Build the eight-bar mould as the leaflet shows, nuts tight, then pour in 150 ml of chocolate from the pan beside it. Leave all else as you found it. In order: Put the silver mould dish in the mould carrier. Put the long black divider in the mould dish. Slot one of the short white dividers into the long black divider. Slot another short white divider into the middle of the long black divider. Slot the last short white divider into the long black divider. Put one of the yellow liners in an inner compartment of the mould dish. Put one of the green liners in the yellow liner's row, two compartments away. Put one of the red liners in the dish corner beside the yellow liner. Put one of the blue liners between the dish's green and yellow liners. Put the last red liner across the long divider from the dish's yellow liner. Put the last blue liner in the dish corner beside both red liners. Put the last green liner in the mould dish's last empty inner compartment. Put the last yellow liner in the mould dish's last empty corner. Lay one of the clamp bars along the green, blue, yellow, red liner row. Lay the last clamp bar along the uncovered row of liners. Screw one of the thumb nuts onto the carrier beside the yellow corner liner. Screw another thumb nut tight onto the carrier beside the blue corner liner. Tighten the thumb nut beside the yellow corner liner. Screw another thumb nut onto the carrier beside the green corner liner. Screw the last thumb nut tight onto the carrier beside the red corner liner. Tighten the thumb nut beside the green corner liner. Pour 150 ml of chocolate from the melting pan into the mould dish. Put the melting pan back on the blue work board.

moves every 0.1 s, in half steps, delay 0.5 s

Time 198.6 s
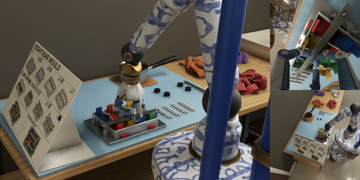C524 R498660546500600509442492581011t500480632i507508630m494508630e545536512

Rt500497500i503501500m497501500
R500500500t500495501i504502500m496502500
R500496500t500495501i504502500
R502484499t500498500
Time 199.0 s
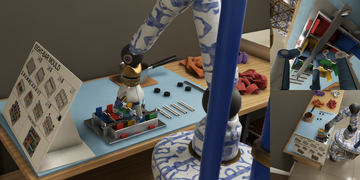C524 R498661546500600509442492581012t500479632i507508631m494508630e543536513

R501474497t500503500i505501501m494501501
R499472498t500504500i505500502m494501502
R499478498t500504501i505500502m494500502
R500488500t500502500
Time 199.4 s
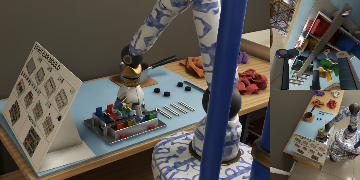C524 R498662546500600509442492581019t500476632i510510630m490510630e543536513

R500496500t500501500m498500501
Ri501500500
Ri501500500
R503496501t500498500i503501500m497501500
